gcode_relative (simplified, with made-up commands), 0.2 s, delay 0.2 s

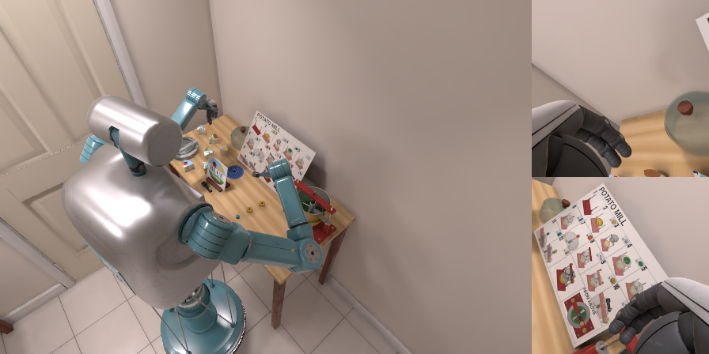R 459 -163 290, -3 1 -100, 95 32 -2, 40, tips 16 20 124, 24 75 125, 7 75 125. L 616 371 271, 0 2 -100, -90 -44 -1, 41, tips 15 -19 125, 24 -75 125, 7 -75 126. Base. Camera -190 -575 1211, 53 40 -75, 60 -80 0

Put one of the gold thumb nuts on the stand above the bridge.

T2 G91 G1 X0.0 Y0.0 Z0.0 A0.0 B0.0 C0.0 S40.9
M100 (base) 3.8 11.8 2.0
